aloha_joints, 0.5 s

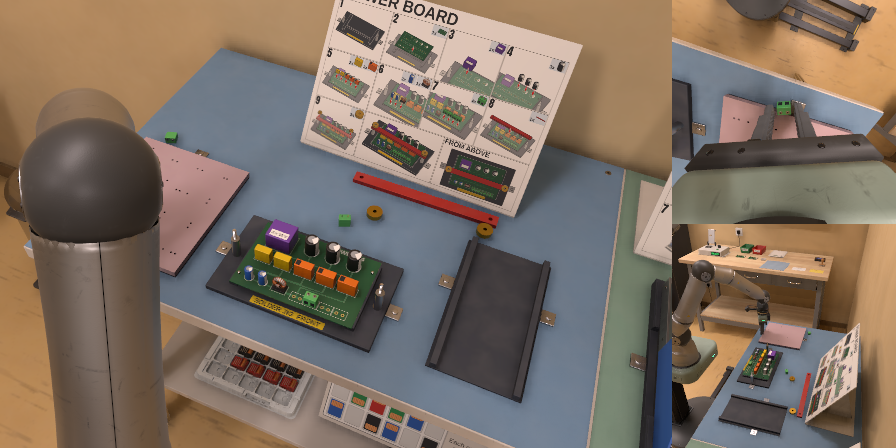R joints -14 22 30 111 -12 54 25, 388 286 16, -5 -2 -100, -42 91 0, 28. Torso joints 410. Base. Camera -12 -209 760, 61 22 -76, 40 -91 6
[-0.246, 0.382, 0.525, 1.930, -0.210, 0.939, 0.444, 0.26, 0.410, 0.000, 0.000, 0.000]

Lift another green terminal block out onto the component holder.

[-0.242, 0.370, 0.529, 1.922, -0.202, 0.957, 0.437, 0.00, 0.410, 0.000, 0.000, 0.000]
